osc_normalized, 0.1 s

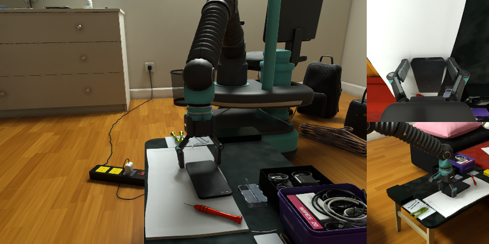R 355 683 15, 0 7 -100, -100 -6 -1, 86. Camera 478 1311 350, -12 -94 -32, -99 13 -2

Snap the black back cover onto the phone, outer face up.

[-0.005, 0.004, 0.057, 0.000, 0.000, 0.000, 0.05]
